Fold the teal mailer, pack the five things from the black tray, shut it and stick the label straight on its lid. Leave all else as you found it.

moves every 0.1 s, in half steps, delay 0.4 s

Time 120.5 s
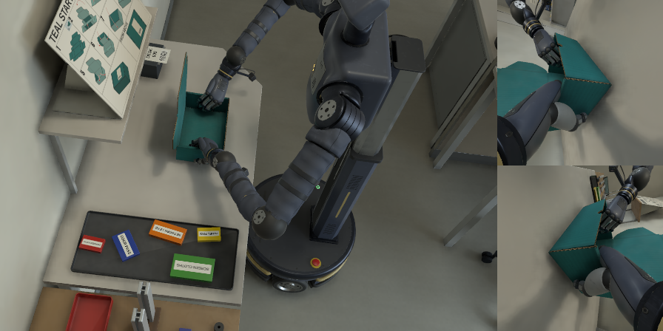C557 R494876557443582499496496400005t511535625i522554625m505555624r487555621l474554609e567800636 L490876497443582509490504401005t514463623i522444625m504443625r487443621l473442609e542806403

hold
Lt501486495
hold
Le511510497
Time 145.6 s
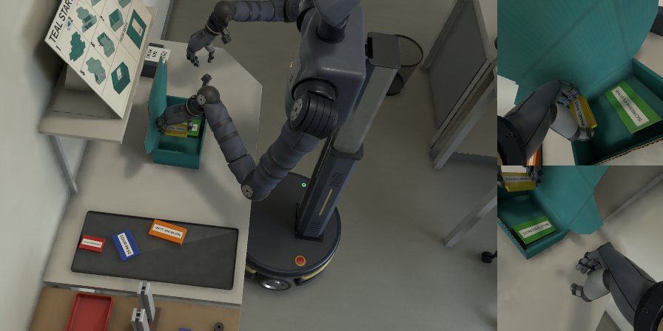C557 R491844584517599504404517476030t515524624i521569625m504569625r487570622l473571609e569817631 L471852514500600500599500490070t515496624i521411625m504411625r488411622l472415609e537837450

L501602498
L501596498
L500578500
L502554501
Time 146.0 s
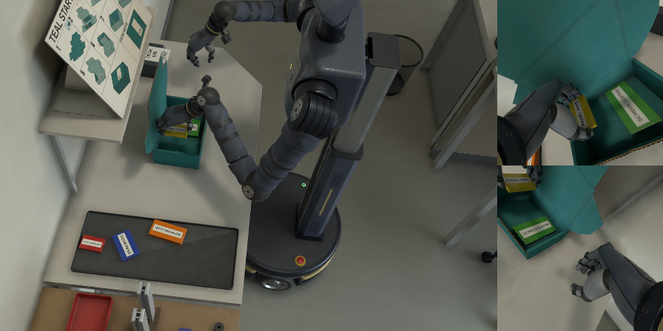C557 R491844585517599504404517476030t515524624i521569625m504569625r487570622l473571609e569817631 L471856514500600500599500490070t514496625i521412625m504411625r487411622l472415609e539837449

L502528501
hold
hold
hold
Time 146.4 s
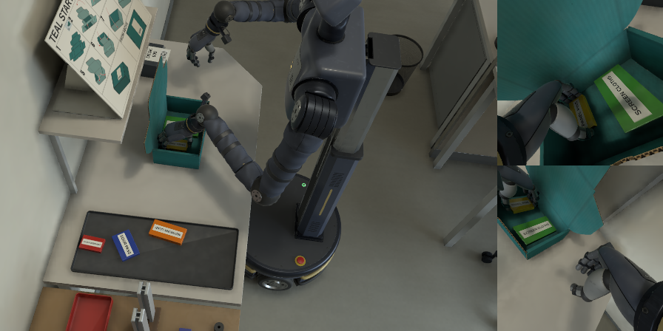C557 R491844584517599504404517476030t515524624i521569625m504569625r487570622l473571609e569817631 L471876514501600500599499490070t514496625i521412625m504411625r487411622l472415609e545839448

Lt500486500i500508500m500504500
Lt500495500i500503500m500501500r500501500
Lt500501500i500499500m500499500r500499500l500499500
Lt500502500i500498500m500498500r500497500l500497500
Lt500503500i500496500m500496500r500496500l500496500
Lt500503500i500496500m500495500r500495500l501499500
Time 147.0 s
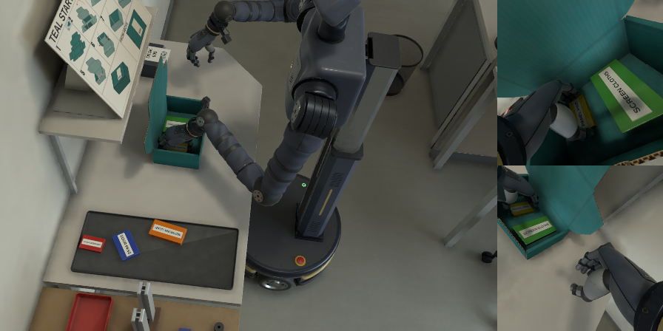C557 R491844584517599504404517476030t515524624i521569625m504569625r487570622l473571609e569817631 L472880514500600501599500490071t514497625i521411625m504411625r487411622l472415609e546839448

Lt500504500i500495500m500495500r500495500l500492497
Lt500502500
hold
L498498499t501500500m500498500
L500490500e491498495
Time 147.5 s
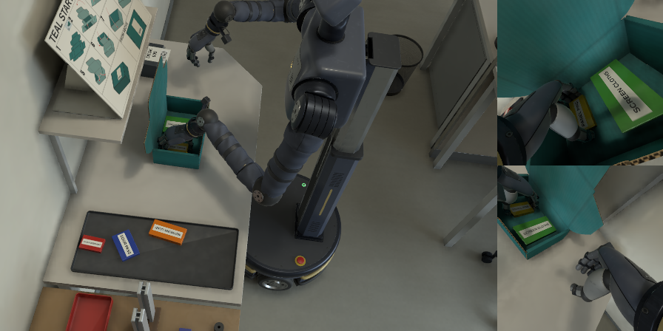C557 R491844584517599504404517476030t515524624i521569625m504569625r487570622l473571609e569817631 L472880514500600501599500490079t514501625i521407625m504406625r487406622l473411609e546839448

L500456504
L501422510
L500402516m500501500e459488510
L502402513e444480504
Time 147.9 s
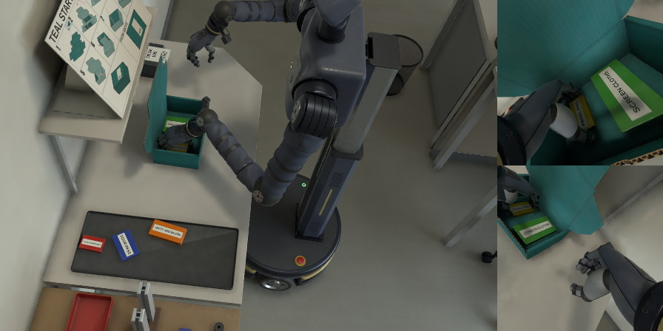C557 R491844584517599504404517476030t515524624i521569625m504569625r487570622l473571609e569817631 L471879514500600500599500490083t515502625i521404625m504404625r487403622l472403606e546839448

L500422472498492499500e473488491
L498448429498486499500e504496470
L498474397500484500500
L494492380500482500500
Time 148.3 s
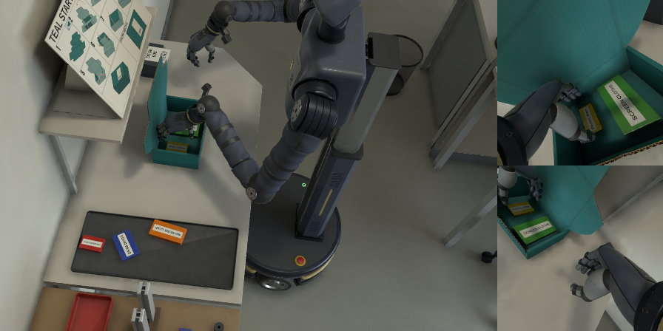C557 R491844584517599504404517476030t515524624i521569625m504569625r487570622l473571609e569817631 L472862516500600501599500490084t515502625i521404625m504403625r487403622l472403606e541838449

L494500378501480498500
L491500378500480500500
L484500379498480499500
L475500381498480499500e520474435
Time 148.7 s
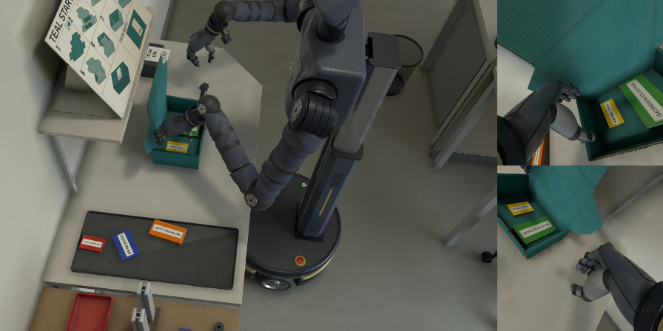C557 R491844585517599504404517476030t515524624i521569625m504569625r487570622l473571609e569817631 L471852499500600500600500500083t515502625i521404625m504404625r487403622l472403606e539836442

L464500384500480500500e511474442
L452500388500482500500e501476454
L445500393498482499500e492476467
L438500396497480501500e482478475
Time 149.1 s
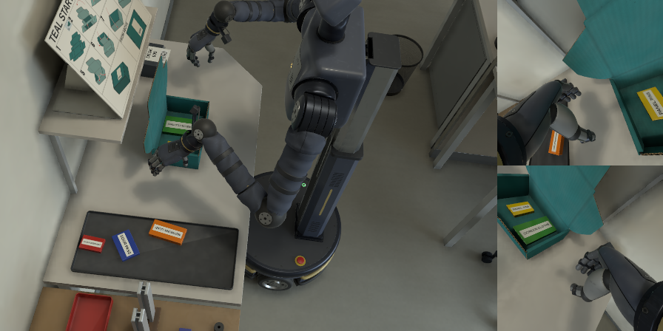C557 R491844584517599504404517476030t515524624i521569625m504569625r487570622l473571609e569817631 L468852473500600501599500515083t515502625i521404625m504404625r487403622l472403606e547833426

L433500397499480502500
L433500397499482502500
L435500398499482502500
L440508406500482500500
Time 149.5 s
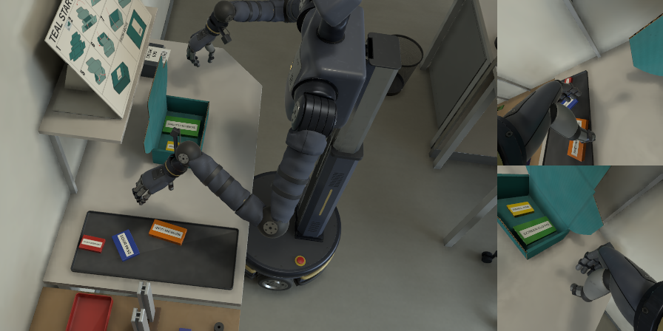C557 R491843584517599504404517476030t515524624i521569625m504569625r487570622l473571609e569817631 L457852448501600501596499529083t515502625i521404625m504404625r487403622l472403606e548827415

L454534429500486500500
L469554454499490502500
L486542480
L496516495
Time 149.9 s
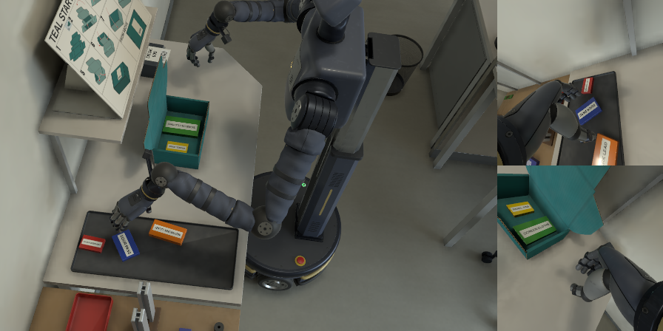C557 R491844584517599504404517476030t515524624i521569625m504569625r487570622l473571609e569817631 L443853426500600501591499542083t515502625i521404625m504404625r487403622l472403606e541823412

hold
hold
hold
hold
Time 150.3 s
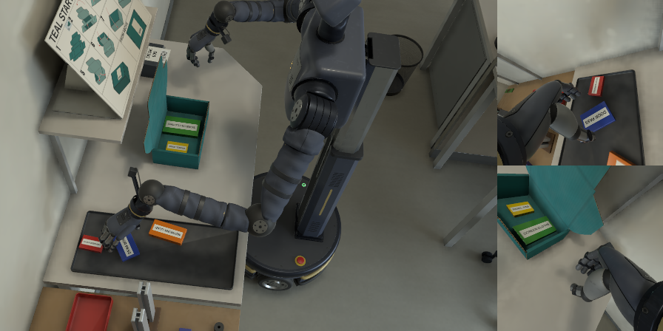C557 R491844584517599504404517476030t515524624i521569625m504569625r487570622l473571609e569817631 L437861417500600501588499548083t515502625i521404625m504404625r487403622l472403606e537822413

L501530503t500499500i500501500r500505500l500503501
L502558504t500494501i500504501m500502500
L502564504t500497500i500504500m500503500r500502500l500501501
L501556503t500497500i500502500m500501500r500501500l500501501
L502550501t500491500i500504500m500502500
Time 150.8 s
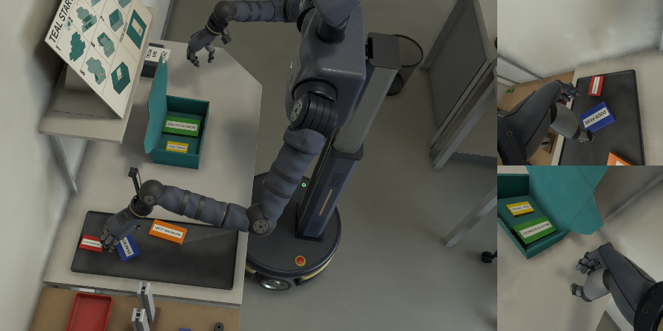C557 R491844584517599504404517476030t515524624i521569625m504569625r487570622l473571609e569817631 L437861417500600500588500548083t515502625i521404625m504404625r487403622l472403606e538822414

L502544501t499500500i500501500m500501500
L500526500t500494500i500504500m500504500
L500508500t500504499i500499500m500502500
hold
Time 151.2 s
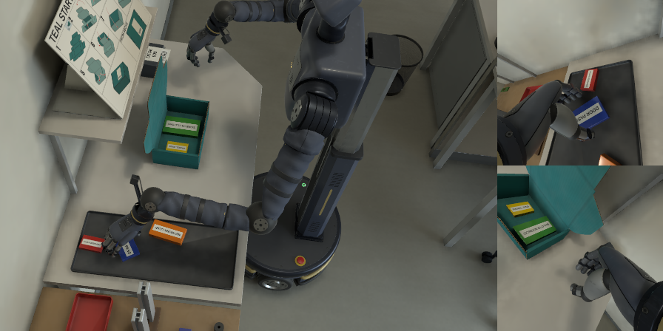C557 R491844584517599504404517476030t515524624i521569625m504569625r487570622l473571609e569817631 L437874418500600500588500548076t515498625i521408626m504406625r487407622l472405607e539825417

hold
Lt500496500i500503500m500505500r500504500l500507501
Lt500494500r500505500l500508501
Lt500494500m500505500l500507501
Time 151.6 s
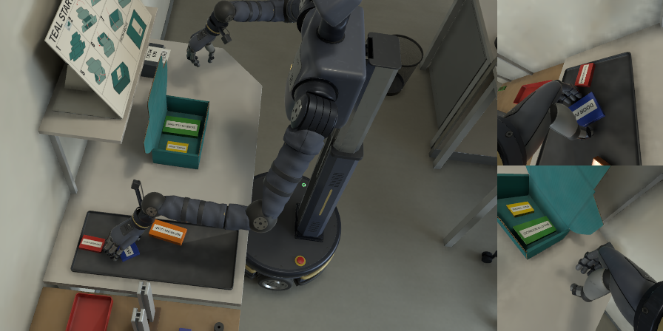C557 R491844584517599504404517476030t515524624i521569625m504569625r487570622l473571609e569817631 L437879418500600500588500548069t515494625i521411626m504408625r487408622l473407608e539826419

Lt500495500i500504500m500505500r500505500l500506500
Lt500495500m500505500r500505500l500506500
Lt500495500i500504500m500505500r500505500
Lt500496500i500504500m500505500r500505500l500505500
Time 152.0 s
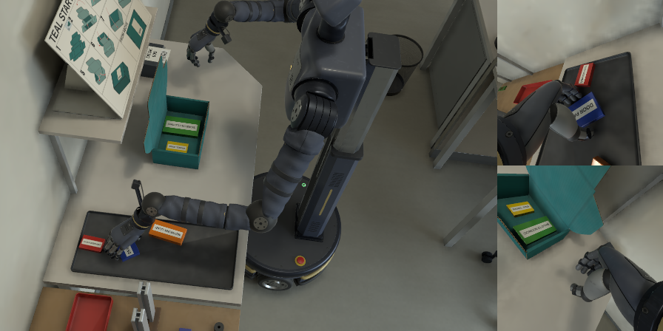C557 R491844584517599504404517476030t515524624i521569625m504569625r487570622l473571609e569817631 L437879418500600500588500548068t515494624i521411626m504410625r488411622l473413609e539827419

Lt500496500i500504500m500505500r500505500l500506500
Lt500501500i500505500m500505500r500500499
Lm500499500r500499500l500505500
Li500505500l500505500
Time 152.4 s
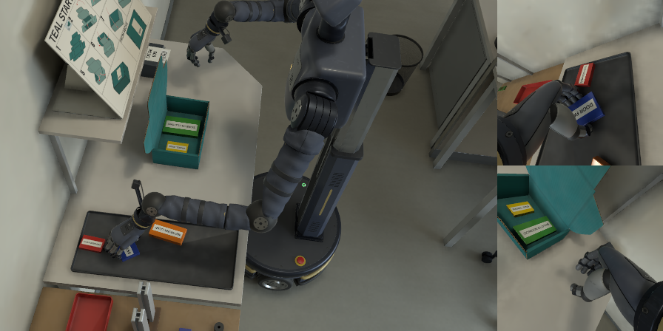C557 R491844584517599504404517476030t515524624i521569625m504569625r487570622l473571609e569817631 L437879418500600500588500548059t515488624i521414626m504416625r488417622l473420609e539827419

Li500505500l500505500
Ll500505500
Lt500493500i500502500m500502500r500501500l500491500
Lt500485499i500505500m500504500r500502500
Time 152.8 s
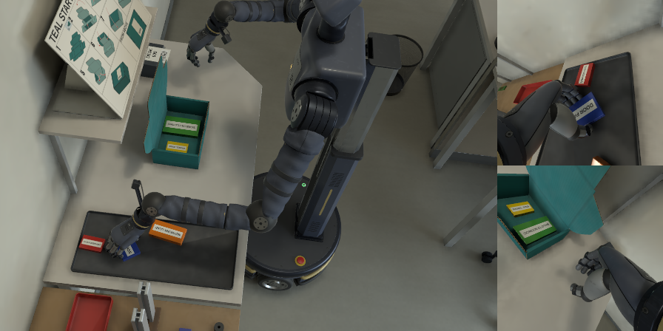C557 R491844584517599504404517476030t515524624i521569625m504569625r487570622l473571609e569817631 L437879418500600500588500548056t515489624i521417626m504419625r487418621l473427609e539827419

Lt501480498i500508499m500505500
L501496498t501482498i500509499r500503500
L499460497t501482498i500512499m500507499l500501500
L498418499e495480474
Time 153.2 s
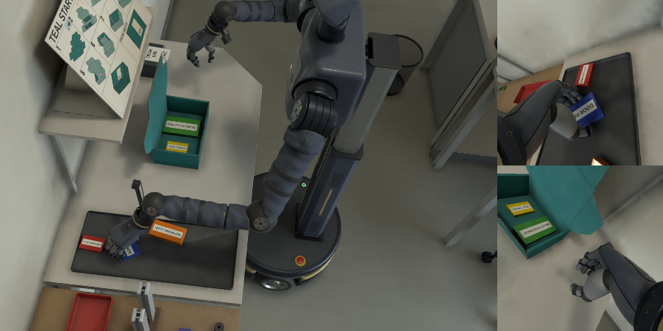C557 R491844584517599504404517476030t515524624i521569625m504569625r487570622l473571609e569817631 L437879418499600500588500548057t515489624i521419626m504417625r487418622l473430609e539827419

L501396505
L511400516500502500500
L527420541500506500500
L545446569501510498500
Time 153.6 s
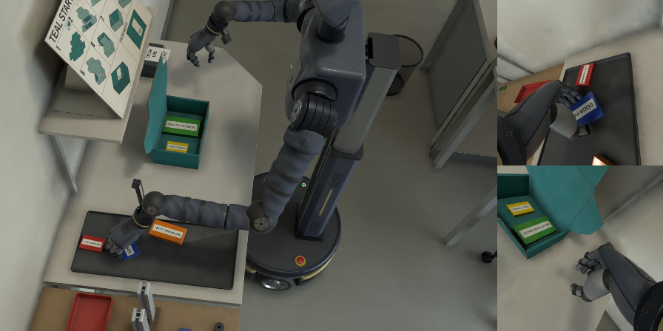C557 R491844584517598504404517476030t515524624i521569625m504569625r487570622l473571609e569817631 L437876418500600500588500548053t516486624i521418626m504418625r487418622l473421609e539826418

L557474588501514498500
L563492598501516498500
L564500601500514500500
L564500601500514500500e523518516
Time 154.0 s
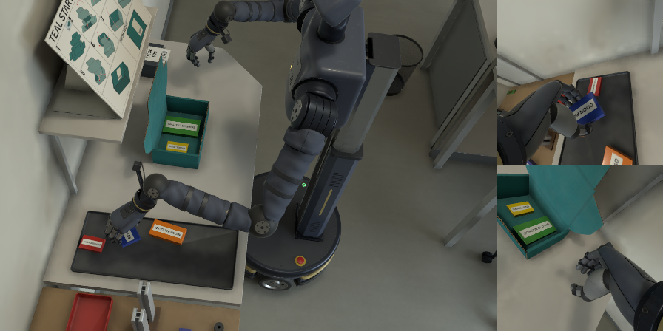C557 R491844584517598504404517476030t515524624i521569625m504569625r487570622l473571609e569817631 L440856422499600500589501546053t516487625i521419626m504419625r487419622l473423609e539823413

L561502601501516498500
L556502601501516498500
L549500606501516498500
L541500611501516498500
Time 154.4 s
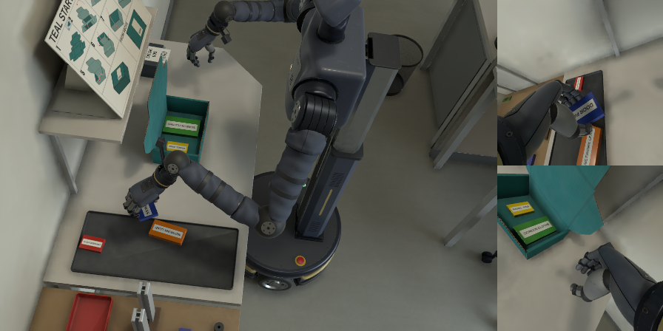C557 R491844584517598504404517476030t515524624i521569625m504569625r487570622l473571609e569817631 L453852442499600500593501537053t516487625i521419626m504419625r487419622l473423609e546827415

L530500613500516500500
L519500616500516500500
L512500617501518498500
L508500616501518498500e464510572
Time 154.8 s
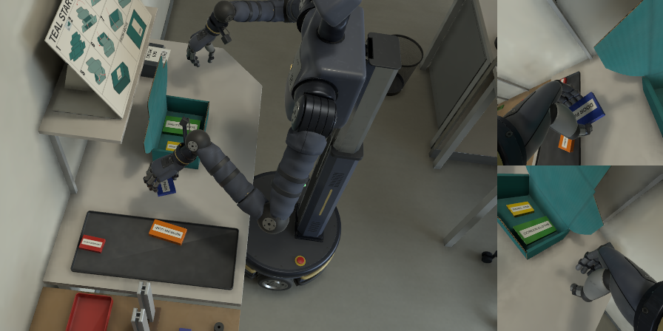C557 R491844584517599504404517476030t515524624i521569625m504569625r487570622l473571609e569817631 L466852465500600500597500525053t516487625i521419626m504419625r487419622l473423609e548831422

L508500616500516500500e464506572
L508500616500516500500
L507498618500518500500
L507498618502518501500
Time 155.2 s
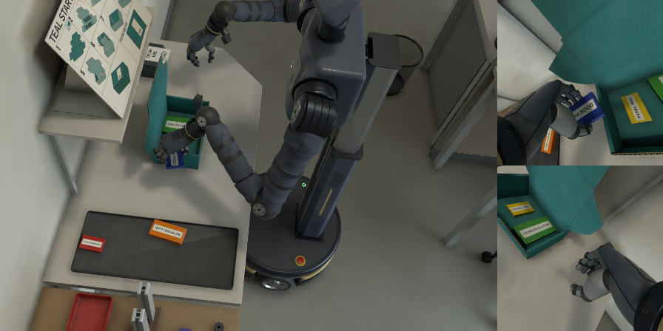C557 R491844584517599504404517476030t515524624i521569625m504569625r487570622l473571609e569817631 L471852490500600500599500513053t516487625i521419626m504419625r487419622l473423609e543836436

L508500616502516501500
L507500606500514500500e478488573
L505498566501510498500
L501498522
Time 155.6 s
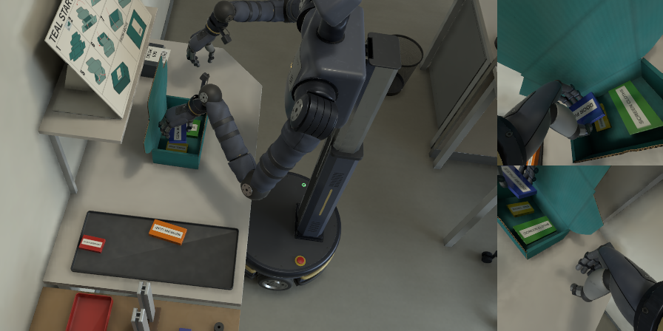C557 R491844584517599504404517476030t515524624i521569625m504569625r487570622l473571609e569817631 L472852516500600500600500500053t516487625i521419626m504419625r487419622l473423609e536837453

L500500500
L500500496502500501500
L501506498
L500538500
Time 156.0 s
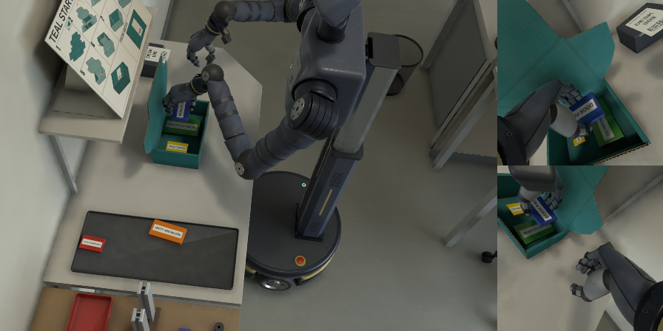C557 R491844585517599504404517476030t515524624i521569625m504569625r487570622l473571609e569817631 L474852537501600499599499490053t516487625i521419626m504419625r487419622l473423609e532835468

L501572498
L500584496
L500580496
L501564498
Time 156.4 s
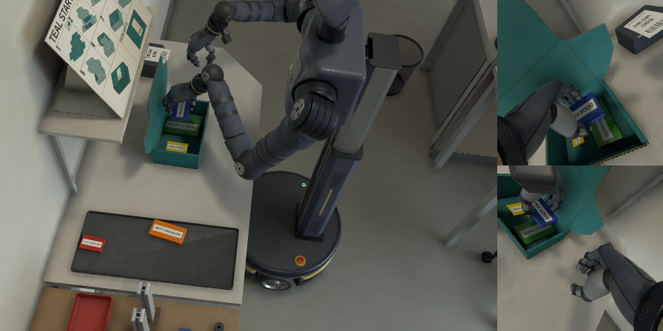C557 R491844584517599504404517476030t515524624i521569625m504569625r487570622l473571609e569817631 L474853537500600500599500490053t516487625i521419626m504419625r487419622l473423609e532835468

L500544500e505502491
L500520500
hold
hold
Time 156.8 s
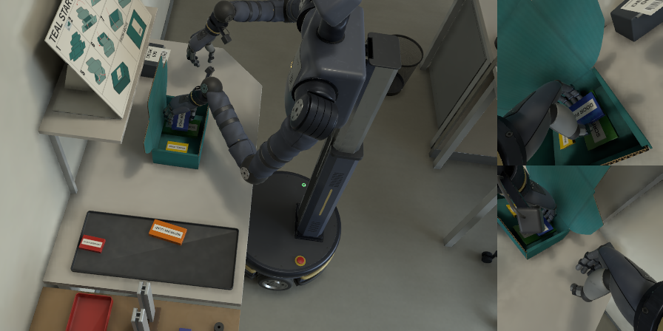C557 R491844584517599504404517476030t515524624i521569625m504569625r487570622l473571609e569817631 L474869537501600500599499490053t516487625i521419626m504419625r487419622l473423609e537838465

L500500500
L500500500
Lt500491499i500505500m500503500r500501500
Lt501500500i500501500m500501500r500501500
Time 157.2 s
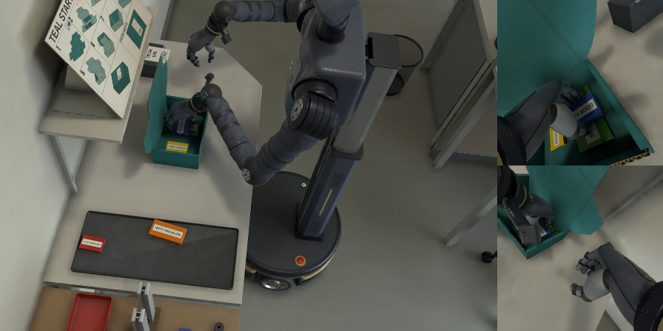C557 R491844584517599504404517476030t515524624i521569625m504569625r487570622l473571609e569817631 L474875537500600500599500490053t516487625i521419626m504419625r487419622l473423609e538838464

Lt500502500i500499500m500498500r500498500l500498500
Lt500502500i500497500m500497500r500497500l500497500
Lt500503500i500496500m500496500r500495500l500495500
Lt500506500i500494500m500494500r500494500l500490500
Lt499505500i500496500m500496500l500490500
hold
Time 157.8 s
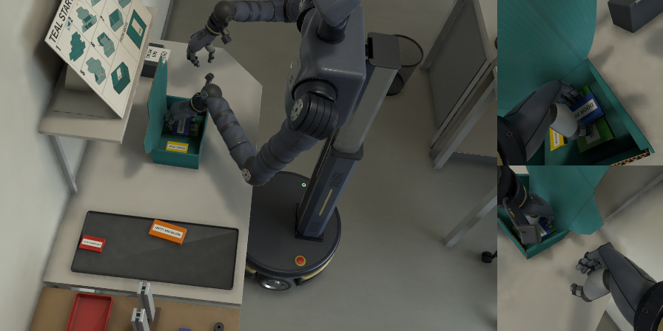C557 R491844584517599504404517476030t515524624i521569625m504569625r487570622l473571609e569817631 L474875537500600500599500490056t516489625i521418626m504418625r487419622l473422609e538838464

L500498500
hold
L499474497
L500436493
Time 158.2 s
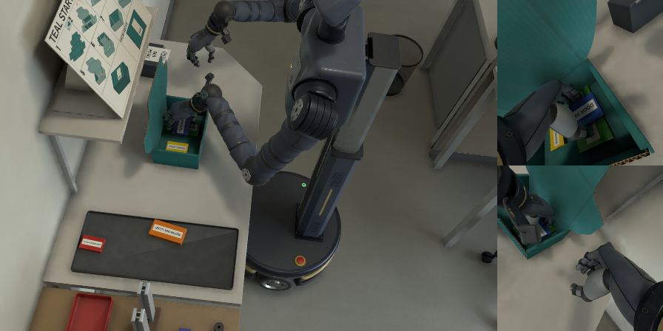C557 R491844584517599504404517476030t515524624i521569625m504569625r487570622l473571609e569817631 L474875537500600500599500490067t516494625i521412626m504412625r487412622l473411609e538838464

L498410480
L498404464500496500500
L498424436500482500500e488496477
L497460403498466499500
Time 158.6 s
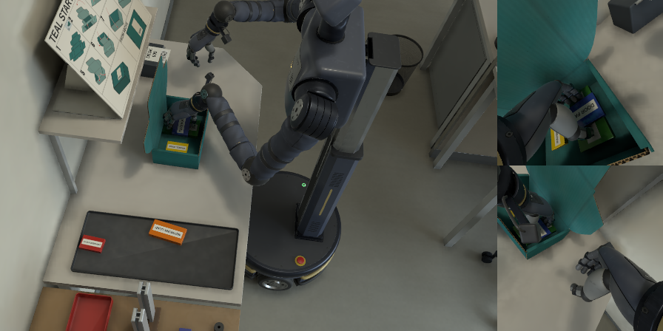C557 R491844584517599504404517476030t515524624i521569625m504569625r487570622l473571609e569817631 L474873537500600500599500490068t515495625i521412626m504412625r487412622l473411609e538838464

L499486381498456499500
L499498372498450499500
L499500372500450500500
L498502373500450500500e528502449
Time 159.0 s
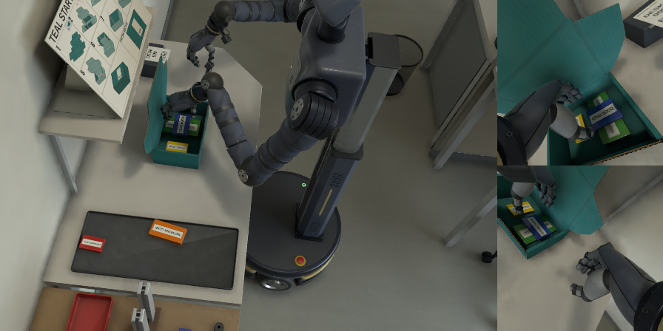C557 R491844585517599504404517476030t515524624i521569625m504569625r487570622l473571609e569817631 L473854529500600501600500496068t515495625i521412626m504412625r487412622l473411609e535837461

L498502373498450499500e524500452
L498502371498450499500e524498456
L499502372498450499500e524498459
L498502373498450499500e522496462
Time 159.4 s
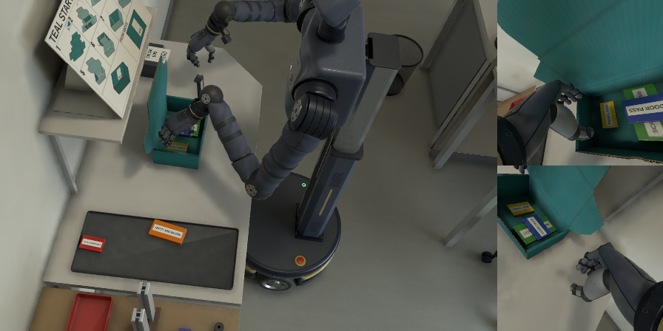C557 R491844584517599504404517476030t515524624i521569625m504569625r487570622l473571609e569817631 L473852502500600501595500530068t515495625i521412626m504412625r487412622l473411609e541839451

L498502373498452499500e519496465
L498502373498454499500e515494467
L498502373497454501500e511494469
L498502373497454501500e506492471
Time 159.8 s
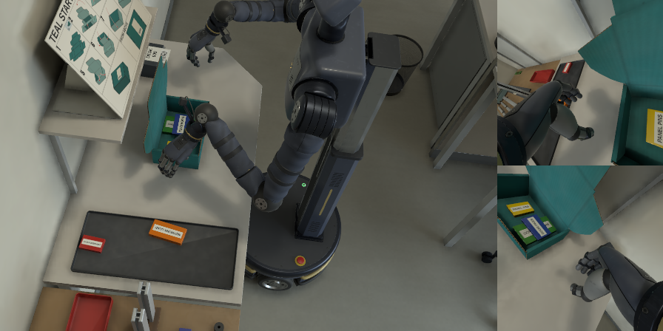C557 R491844584517599504404517476030t515524624i521569625m504569625r487570622l473571609e569817631 L473852474500600501578499563068t515495625i521412626m504412625r487412622l473411609e547838441

L498516390498460499500e506494478
L499540416498468499500e514496488
L500544449498480499500
L499522478499492502500
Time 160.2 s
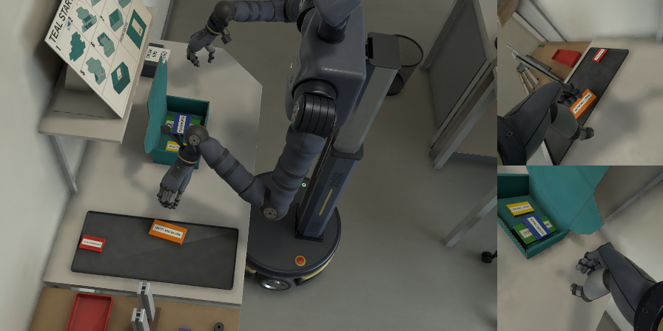C557 R491844584517599504404517476030t515524624i521569625m504569625r487570622l473571609e569817631 L472852447500600501551499586068t515495625i521412626m504412625r487412622l473411609e550837434

L499504497499498502500
hold
hold
hold
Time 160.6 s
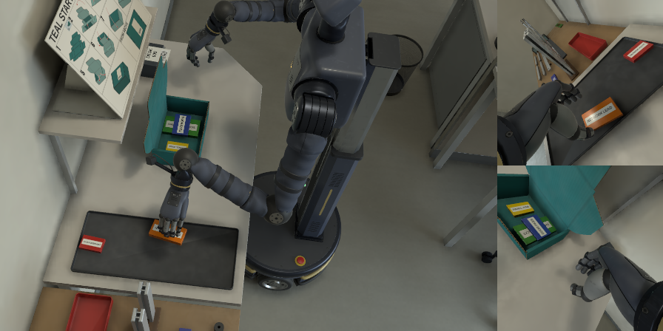C557 R491844584517599504404517476030t515524624i521569625m504569625r487570622l473571609e569817631 L472859428500600501528499596068t515495625i521412626m504412625r487412622l473411609e553836430

L499530502t500497500i500502500m500502500r500502500l499501500
L495560504500502500500t500496500i500501500m500501500
L497566505t500498500i500501500m500502500l499500500
L498556503t500496500i500501500m500502500
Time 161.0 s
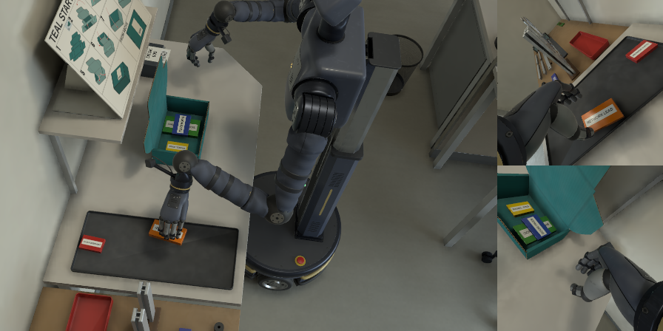C557 R491844584517599504404517476030t515524624i521569625m504569625r487570622l473571609e569817631 L472859427500600500527500596068t515495625i521412626m504412625r487412622l473411609e553836430

L499550502t500490500i500505500m500504500
L500544500t500499500i500499500m500501500
L500526500t500503500i500499500m500499500l499497499
L500508500
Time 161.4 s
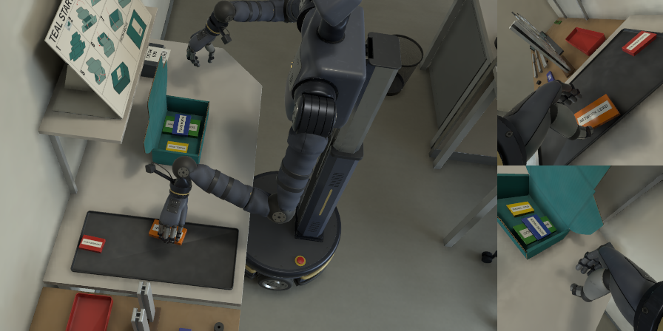C557 R491844584517599504404517476030t515524624i521569625m504569625r487570622l473571609e569817631 L471869428500600500528500596064t515492625i521413626m504413625r487413622l473415610e555838432

L500500500
hold
Lt500497500i500503500m500504500r500504500l500499499
Lt500496500m500505500l500500499
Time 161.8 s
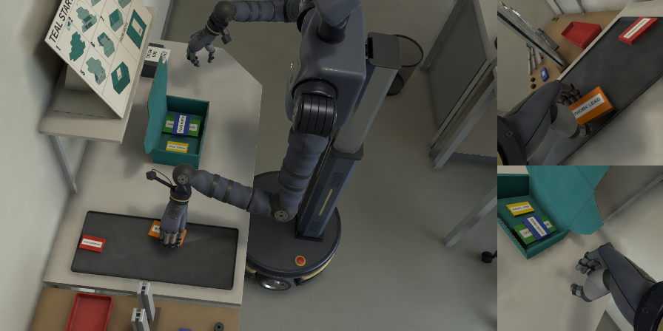C557 R491844584517599504404517476030t515524624i521569625m504569625r487570622l473571609e569817631 L471878428500600500528500596059t515489625i521414626m504415625r487413622l473414610e557838434

Li500503500m500505500r500505500l500500499
Lt500496500i500504500m500505500r500505500l499498499
Lt500497500m500505500r500505500l499497498
Lt500501500i500504500m501500500r500505500l499496498
Li500505500r500505499l499492498
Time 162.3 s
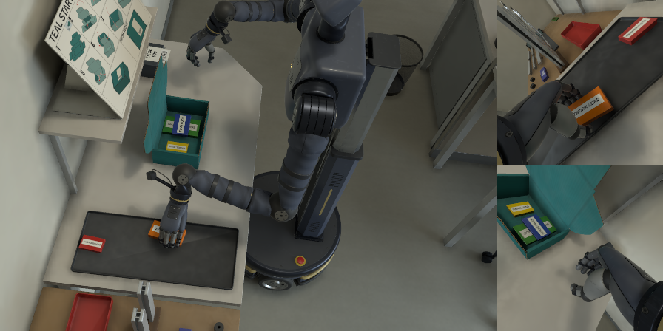C557 R491844584517599504404517476030t515524624i521569625m504569625r487570622l473571609e569817631 L471878428500600500528500596058t515489625i521416626m504417626r487416622l473416611e557838434

Li500506500r500500499
Li500501500m500501500r500501500l499493498
Lt500492499i500502499m500503499
Lt500484498i500505499m500505499
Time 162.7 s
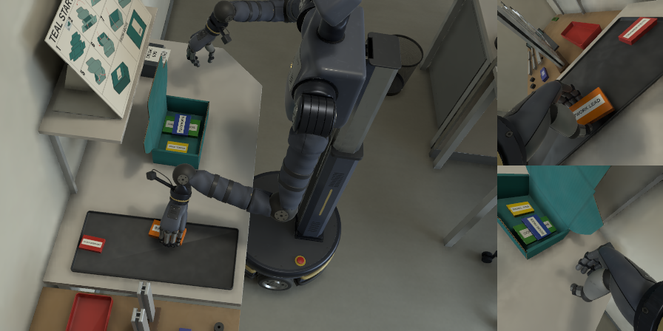C557 R491844584517599504404517476030t515524624i521569625m504569625r487570622l473571609e569817631 L471878428500600500528500596053t515488625i521420626m504421626r487421622l474418611e557838434

Lt501481498i500508499m500505499r500503499l500501500
L500494500i500509499
L500456500t500483498i500511499m500506499e491496488
L500416500e481492482
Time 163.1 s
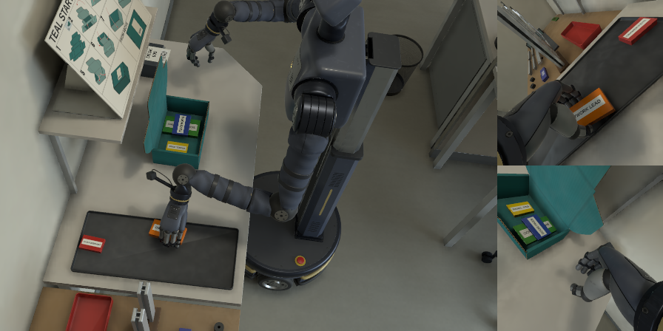C557 R491844584517599504404517476030t515524624i521569625m504569625r487570622l473571609e569817631 L471878428500600500528500596053t515489625i521422626m504421625r487423622l473410609e557838434

L501400510500504500500e474490485
L501404526500510500500t500482497l499496499
L500426558500522500500
L501454592501534498500
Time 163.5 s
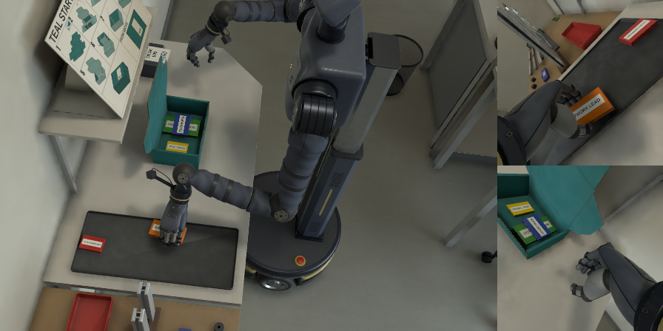C557 R491844584517598504404517476030t515524624i521569625m504569625r487570622l473571609e569817631 L471875428500600500528500596050t516487625i521422626m504422625r487423621l473414610e557838433

L502480610501542498500
L501494617500544500500e489504522
L502500618500544500500e487504522
L502500618500546500500
